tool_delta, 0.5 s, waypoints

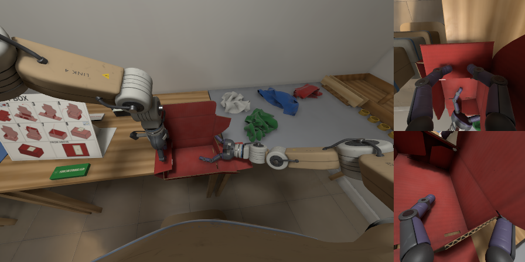R 33 535 342, -91 28 32, 18 -43 88, 98, tips 0 -57 146, 0 57 147. L -133 471 273, 1 100 1, -13 -1 99, 29, tips 0 24 145, 0 -22 145. Base. Head -7 51. Camera 1373, 0 77 63, 100 0 0

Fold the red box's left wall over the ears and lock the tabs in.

R496499501499498496516t500487498i500502499 L501499511502501499504t500500502i500496503 B500499500
